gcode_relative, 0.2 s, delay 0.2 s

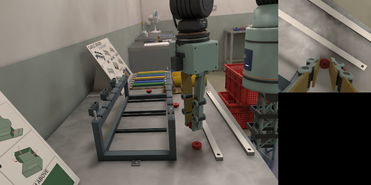R 524 687 60, -1 -1 -100, -46 89 -1, 25. Base. Camera 599 1302 372, 13 -94 -32, -99 -10 -9

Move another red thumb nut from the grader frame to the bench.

G91 G1 X0.1 Y0.3 Z-6.3 A0.0 B0.0 C0.0 S0.0
